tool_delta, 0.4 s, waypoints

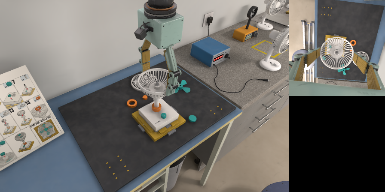R 39 466 571, 0 100 0, -55 0 84, 138. Camera 689, -1 69 72, 100 2 0

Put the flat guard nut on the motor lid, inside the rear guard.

R500500500500500500514
